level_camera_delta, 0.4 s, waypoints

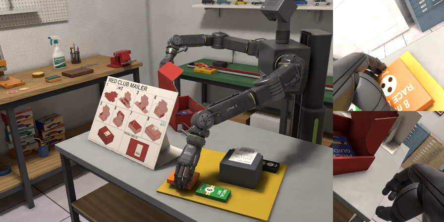R -2 484 1847, 7 99 -14, -61 -7 -79, 19, tips 13 23 105, 18 55 105, 3 55 105, -10 56 102, -23 58 92. L 32 613 975, -9 100 3, 46 2 89, 81, tips 14 10 103, 18 -83 105, 3 -83 105, -11 -82 102, -23 -78 91. Base. Camera 645, -1 36 93, 100 4 0

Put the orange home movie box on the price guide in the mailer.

R501500500500500500500t500500500i501500500m500500500l500501499 L501444500500500500485t497477502i500520501m500507500r500505501l501501501 B500500500
